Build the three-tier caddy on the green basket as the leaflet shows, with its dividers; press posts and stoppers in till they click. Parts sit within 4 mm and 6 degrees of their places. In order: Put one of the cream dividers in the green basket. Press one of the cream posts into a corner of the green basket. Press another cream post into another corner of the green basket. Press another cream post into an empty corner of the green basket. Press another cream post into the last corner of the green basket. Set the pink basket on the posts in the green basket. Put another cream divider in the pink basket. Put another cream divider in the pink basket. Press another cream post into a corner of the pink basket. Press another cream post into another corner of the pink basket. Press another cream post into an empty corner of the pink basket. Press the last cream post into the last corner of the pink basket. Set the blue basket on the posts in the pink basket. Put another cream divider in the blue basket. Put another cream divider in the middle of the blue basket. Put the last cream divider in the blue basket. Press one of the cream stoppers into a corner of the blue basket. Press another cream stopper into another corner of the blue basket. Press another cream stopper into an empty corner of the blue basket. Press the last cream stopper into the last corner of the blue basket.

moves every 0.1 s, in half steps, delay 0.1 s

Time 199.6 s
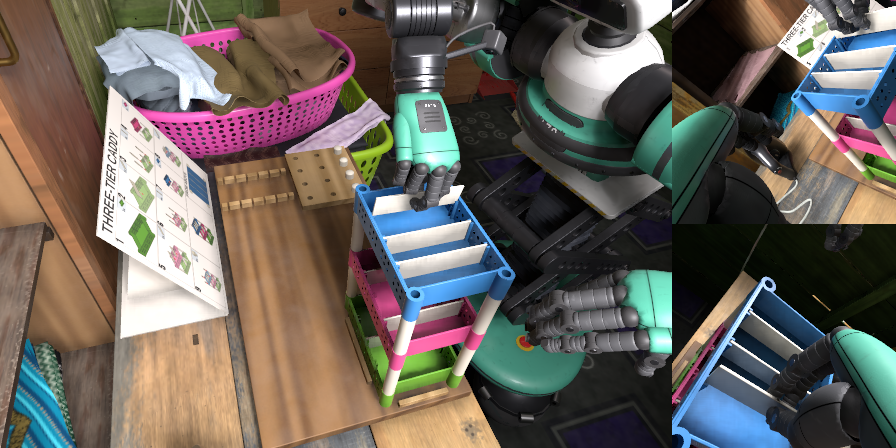C546 R532603365495600505525506403000t515539624i524552625m506553625r490543556l478542551e524573467 L566598308475597508592526469096t515512623i521394624m504394625r488393622l472396602e658610318

R499506501499500496500
hold
R500498500
hold
R500502503496500499500
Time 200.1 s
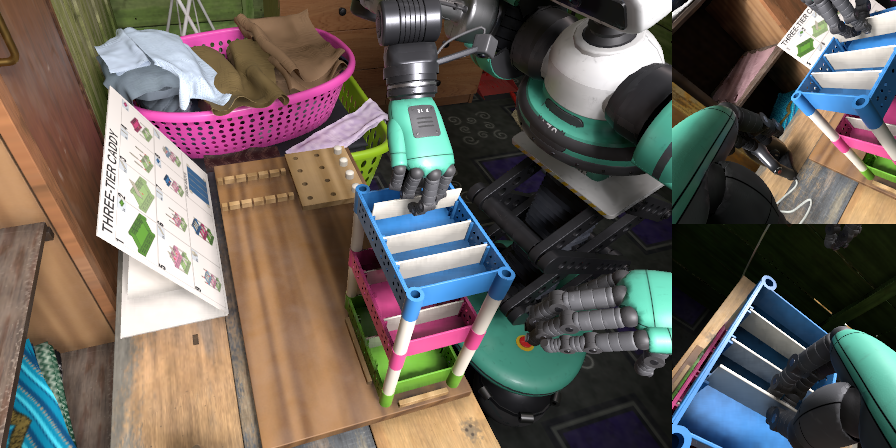C546 R531604365497600504525505403000t515539624i524552625m506553625r490543556l478542551e523574468 L566598308475597508592526469096t515512623i521394624m504394625r488393622l472396602e658610318

R499506504490500496500
R497512506487500493500
R500516506489500495500
R501520504490500496500
R500518503493500499500
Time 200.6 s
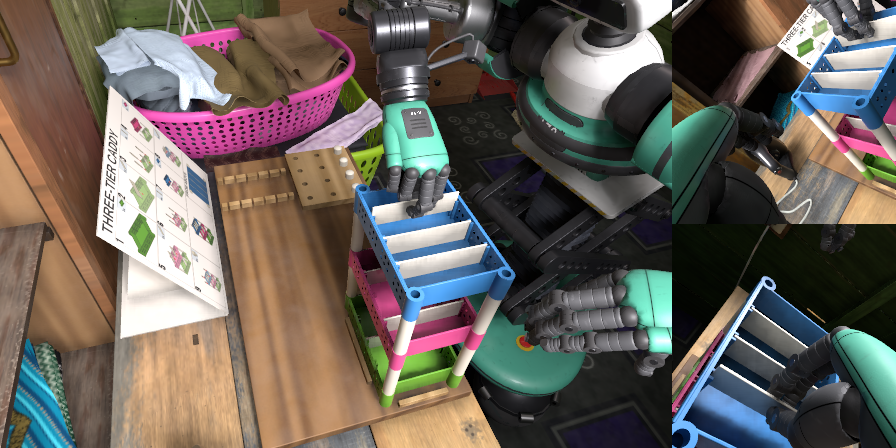C546 R531607366501600495525495403000t515539624i524552625m506553625r490543556l478542551e521578473 L566598308475597508592526469096t515512623i521394624m504394625r488393622l472396602e658610318

R499516501496498499500
R499514501
R500510500
hold
hold
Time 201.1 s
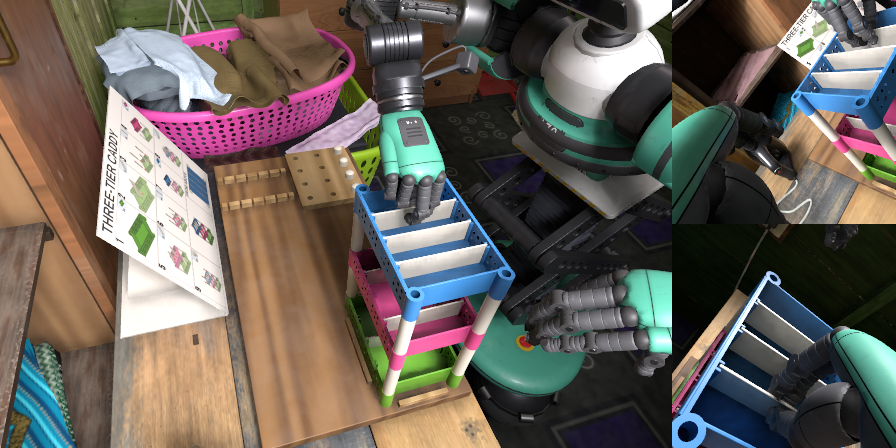C546 R531610366501600493525493404000t515539624i524552625m506553625r490543556l478542551e520581474 L566598308475597508592526469096t515512623i521394624m504394625r488393622l472396602e658610318

hold
Rt501506498i499497499m500497498
Rt499500500i500500501m500499500
Rt500499500i500501500m500501500
Rt500498500i500502499m500502500
R501502501t500498500i500502499m500503500
Rt500498500i500503500m500503500
Rt500492500i500510500m500509500r500498504l500499503
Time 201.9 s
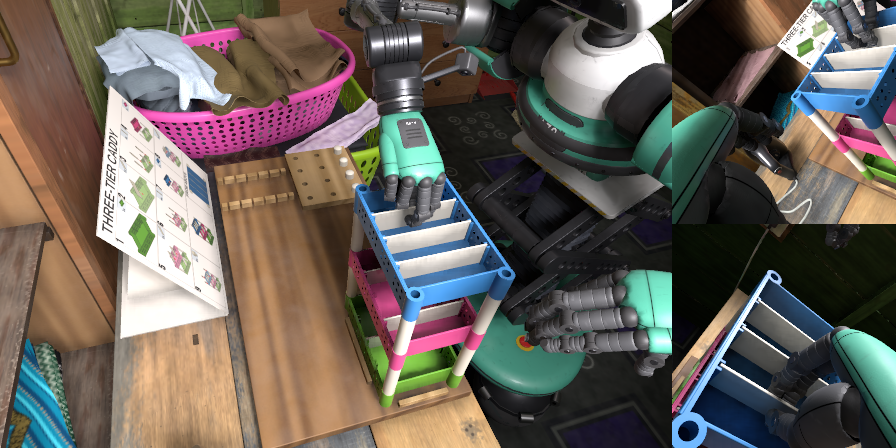C546 R531611366502600493525493404004t515537624i524555625m506556625r490543556l478542551e520581474 L566598308475597508592526469096t515512623i521394624m504394625r488393622l472396602e658610318

Rt500488500i500513500m500513500r500499504
Rt500490500r500498507l501498506
Rl501499503
Ri500502500r500500504
Ri500501501m500503501r500500502l500500502
